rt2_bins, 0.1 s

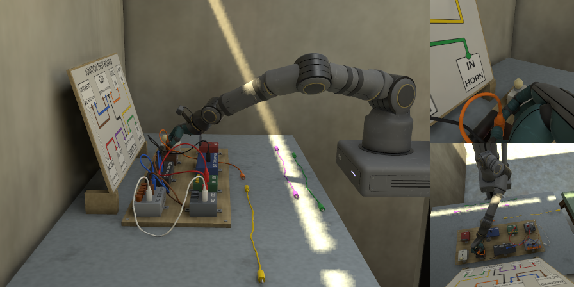R 700 -129 68, 65 10 -75, 17 -99 2, 3, tips 15 27 91, 16 48 92, 5 37 53. Base. Camera 536 1353 470, 1 -97 -26, -100 -1 1

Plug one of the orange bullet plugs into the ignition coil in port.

0 128 128 127 128 128 128 255 128 128 128 128 128 128 128 128 128 128 128 128
